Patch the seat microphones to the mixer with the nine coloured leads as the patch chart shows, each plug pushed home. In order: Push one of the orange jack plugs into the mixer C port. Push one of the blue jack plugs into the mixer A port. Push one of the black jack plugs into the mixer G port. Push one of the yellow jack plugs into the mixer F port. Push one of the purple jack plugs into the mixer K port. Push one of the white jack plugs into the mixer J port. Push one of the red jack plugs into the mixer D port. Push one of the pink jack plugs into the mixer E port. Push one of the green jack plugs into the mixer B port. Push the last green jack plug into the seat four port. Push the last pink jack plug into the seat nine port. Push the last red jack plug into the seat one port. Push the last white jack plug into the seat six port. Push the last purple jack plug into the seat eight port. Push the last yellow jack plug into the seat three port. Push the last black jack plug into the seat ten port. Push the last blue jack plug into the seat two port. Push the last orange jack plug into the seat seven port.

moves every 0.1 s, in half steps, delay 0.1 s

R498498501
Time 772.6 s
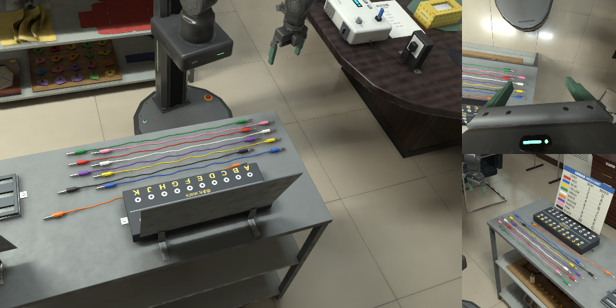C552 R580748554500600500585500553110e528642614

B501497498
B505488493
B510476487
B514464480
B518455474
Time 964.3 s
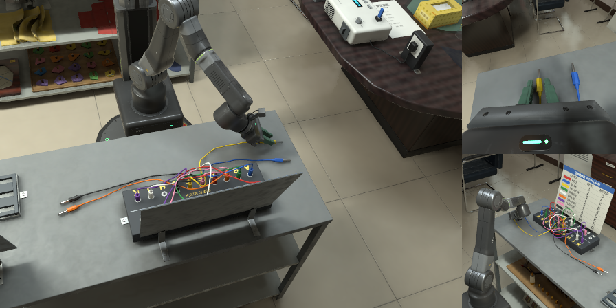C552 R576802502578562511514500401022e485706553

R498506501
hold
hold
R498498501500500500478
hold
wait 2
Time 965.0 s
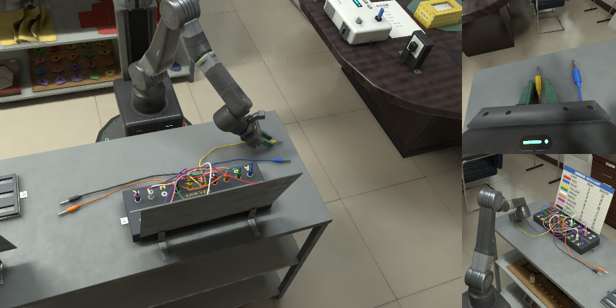C552 R576804501578562511514500401022e486707552

hold
hold
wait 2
R496480501
R494460502
R493444503498494505500
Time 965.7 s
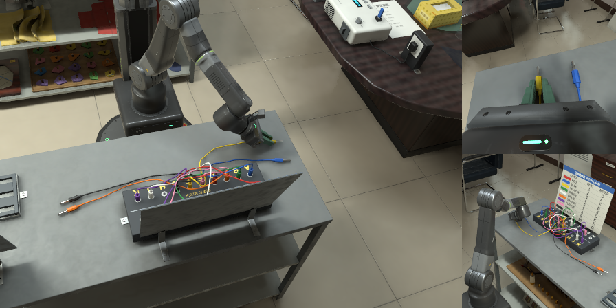C552 R576802501578562511514500401014e485706552

R491434503497486514500
R491428503497480520500
R489424504494476524500
R486426503493474526500
R481426501491476527500
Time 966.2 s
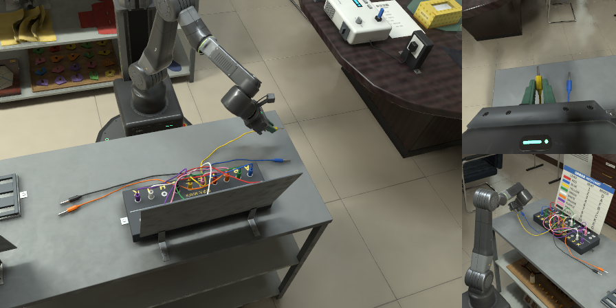C552 R573784502564574520530500404014e482704558

R478428498490476525500
R473428495489474523500
R464434490488474524500
R456440484486474525500
R447450477485474523500
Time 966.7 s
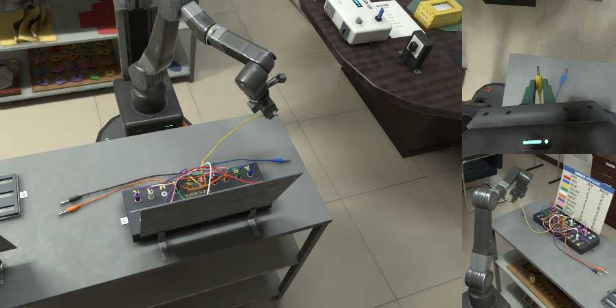C552 R566765500540589523551500414014e483704558

R438460472485474523500
R432472466485474523500
R432478459482474521500
R435482452482474520500
R441484445479474518500
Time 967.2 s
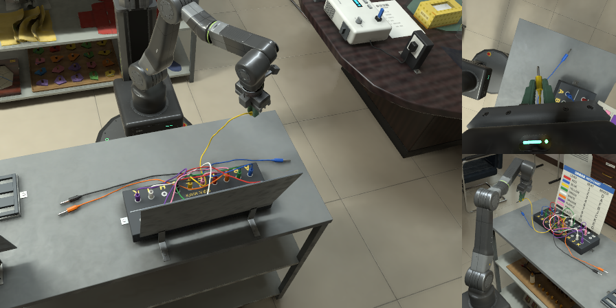C552 R549756491516597516570500428014e484705556

R451486437479472518500
R462484431477474519500
R472488425477474517500
R482488423476474515500
R492490420475474513500
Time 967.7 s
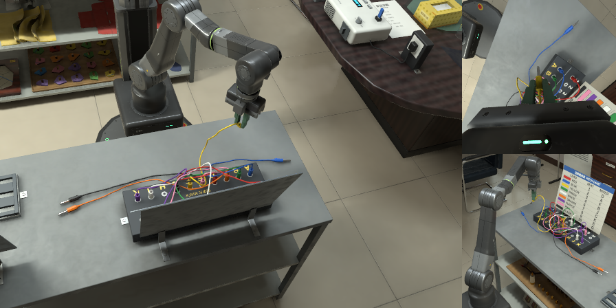C552 R539752473498600498585500448014e487708550

R497490418474474512500
R498490420474474510500
R500490419474474510500
R502494418473474508500
R502500418472474506500
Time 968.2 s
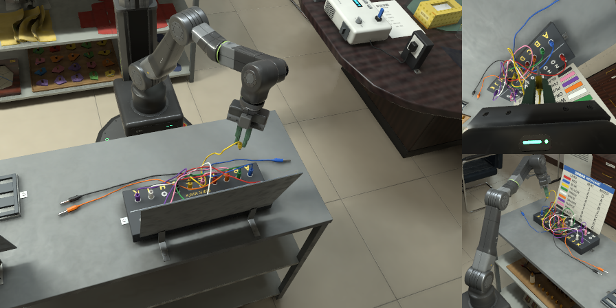C552 R538750450491596474595501469014e494713542

R501514423470474507500
R502532431470474505500
R502556452471474502500
R498570473473476502500
R498578490474478499500
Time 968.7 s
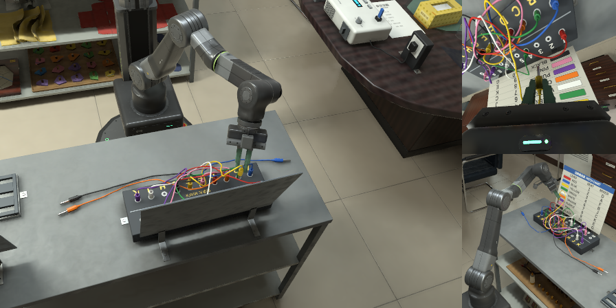C552 R539759433496586448600501493014e493714540

R499580498478480498500
R498574507487486499500
R495566510
R495550510
R495536510
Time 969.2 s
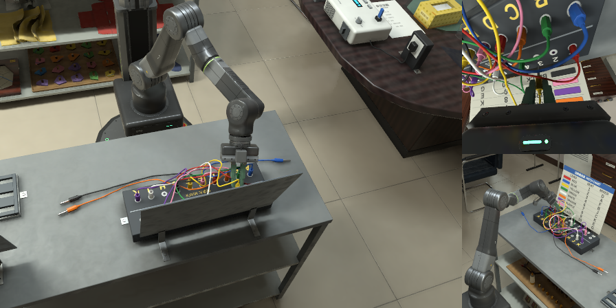C552 R539778432502578437600501505014e489710544

R496518508
hold
hold
hold
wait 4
R498500501502500499500
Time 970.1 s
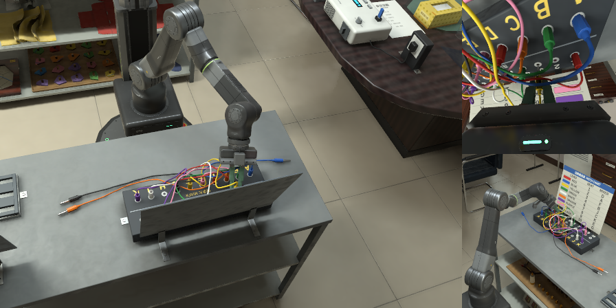C552 R538782433503578438600501505014e489711544

R499502503
R499506503
R499510503
R498514501
R498520501
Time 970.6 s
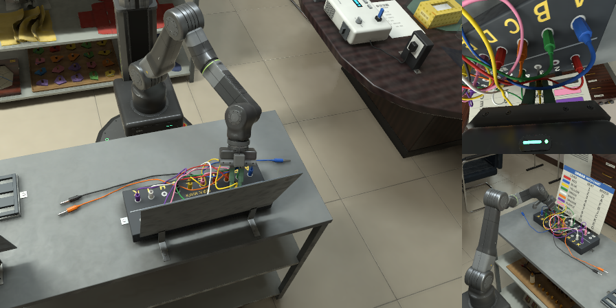C552 R538783433503579438600500505014e490711544

R498528501
R499532503
R498538501
R498538501
R498534501
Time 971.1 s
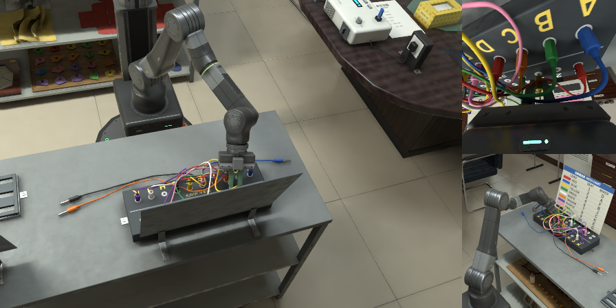C552 R538789434503578437600500505014e490711543

R498518501
R498506501
R499496503
R499494503
hold
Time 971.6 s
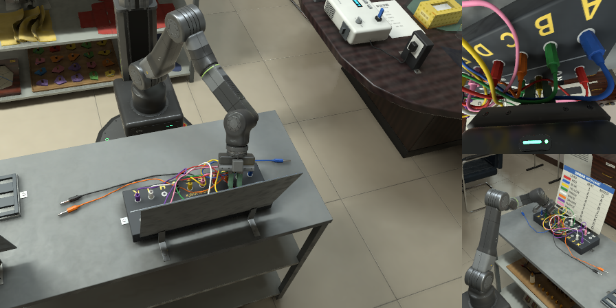C552 R538790433503579438600500505014e491712542

hold
R499494503500500500510
R499494503500500500509
hold
hold
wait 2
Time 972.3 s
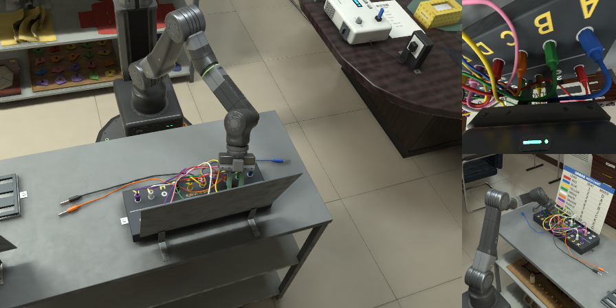C552 R538789434503579439600500505023e491712542

hold
R498500501
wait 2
R499482513
R497464527502498499500
R492450541508490499500
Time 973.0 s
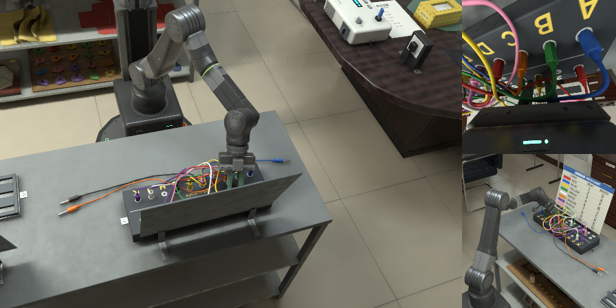C552 R538789434503579439600500505023e490711543

R486444550515480501500
R480442554520474503500
R474444557524470506500
R462450553524470506500
R449456547524470506500
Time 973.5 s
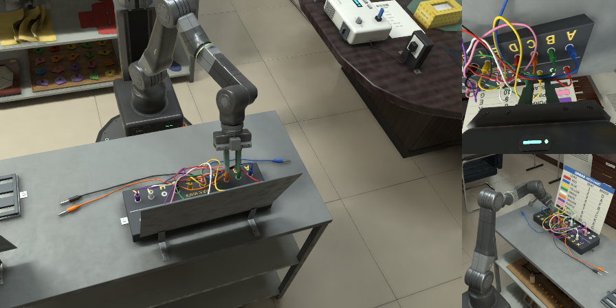C552 R535775447511587452597500523023e481705553

R433468531524470508500
R422480514523470511500
R415490502522470513500
R413494496522470513500
R414498492522470513500
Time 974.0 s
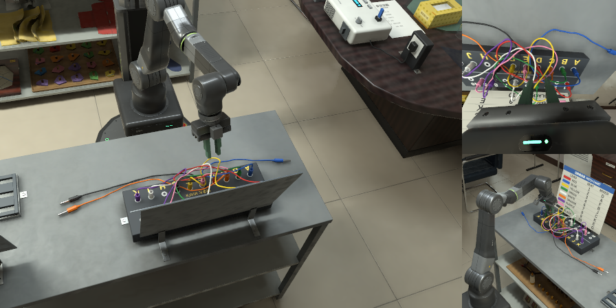C552 R517767454514596475587500550023e473703554

R415500489521470516500
R416502486519470516500
R416502486517470517500
R417502484516470520500
R417504484516470520500
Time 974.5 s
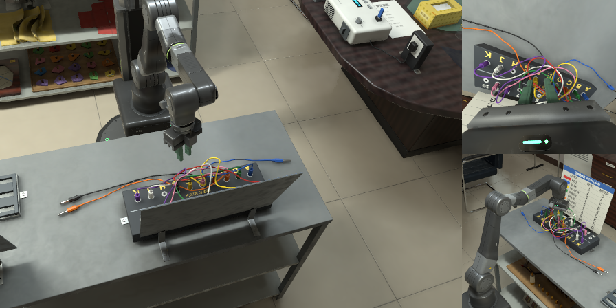C552 R494767451505600496569500572023e471706544

R419506483514470520500
R419504483512470521500
R419504483510470522500
R420506481510470522500
R420506481508470522500
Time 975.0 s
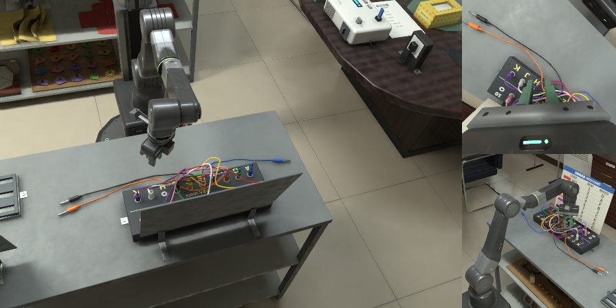C552 R472769446486599507546500589023e469710534

R420508481509470524500
R421508482507470525500
R422508480505470524500
R423508482503470525500
R423510482503470525500
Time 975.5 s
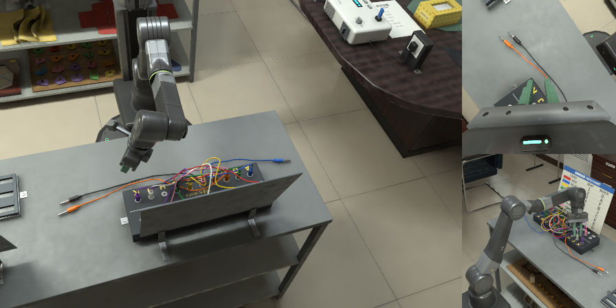C552 R451771440463593508519500598023e467713528

R423512482501470525500
R423512482498470524500
R425514481496468525500
R425516481496468525500
R429522482494470524500
